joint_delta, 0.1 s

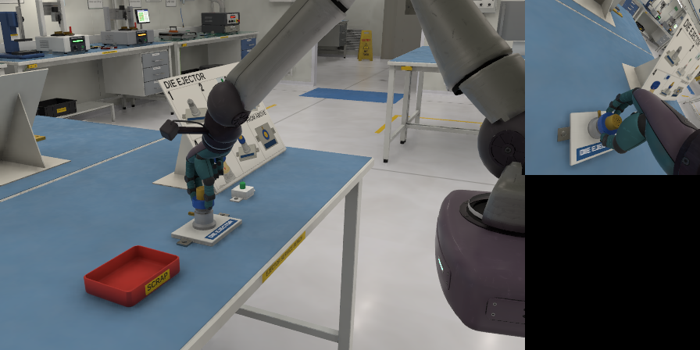R joints 32 41 24 99 -81 33 98, 587 -186 69, -1 0 -100, 68 -73 0, 37, tips 15 18 124, 25 70 125, 6 70 125, -10 42 57, -22 41 51. Torso joints 652. Base. Camera 232 711 444, 24 -92 -32, -97 -25 -1

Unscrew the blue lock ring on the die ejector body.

R610499553526484323237485t501520496i498489497m500490496r500500500l500501499 B500500500
